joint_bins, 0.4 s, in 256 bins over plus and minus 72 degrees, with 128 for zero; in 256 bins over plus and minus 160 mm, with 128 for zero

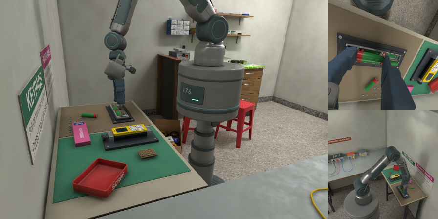R joints 23 43 117 37 25 -33, 493 -129 60, 10 23 -97, 39 88 25, 63. Torso joints 263. Base. Camera 1015 619 351, -69 -64 -34, -69 72 3

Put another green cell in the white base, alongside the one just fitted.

128 129 127 128 128 127 159 128 128 128 128
